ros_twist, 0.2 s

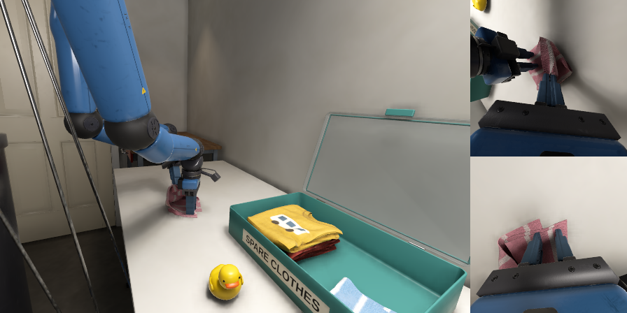R 376 110 795, 1 1 -100, -49 -87 -1, 28. L 353 220 862, 0 -58 -82, -34 77 -54, 2. Base. Camera 120 -599 1169, 50 83 -22, 86 -50 6

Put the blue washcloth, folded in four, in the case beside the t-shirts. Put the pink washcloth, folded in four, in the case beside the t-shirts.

right_twist: {linear: {x: -0.005, y: 0.000, z: -0.005}, angular: {x: -0.03, y: -0.01, z: 0.00}}
right_gripper: {position: 0.025}
left_twist: {linear: {x: 0.000, y: 0.000, z: 0.000}, angular: {x: 0.00, y: 0.00, z: 0.00}}
left_gripper: {position: 0.004}
cmd_vel: {linear: {x: 0.000, y: 0.000}, angular: {z: 0.00}}
